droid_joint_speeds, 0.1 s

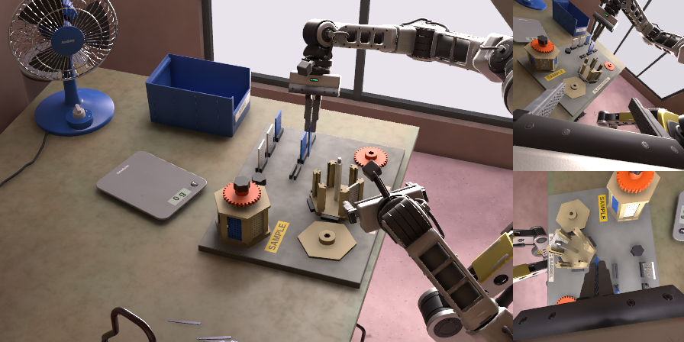R joints 43 63 -29 95 -85 89 -51, 460 -320 873, 16 47 -87, 95 -31 1, 3. L joints 48 39 -28 110 -74 81 -22, 407 69 987, -4 -87 -50, -98 -7 21, 110. Torso joints 312. Base. Camera 774 1216 2006, -10 -77 -63, -99 13 -1

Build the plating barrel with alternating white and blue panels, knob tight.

[0.12, 0.07, 0.08, 0.60, 0.34, 0.28, 0.27, 1.00, 0.00, 0.00, 0.00, 0.00, 0.00, 0.00, 0.00, 0.00, 0.000, 0.000, 0.000, 0.00]
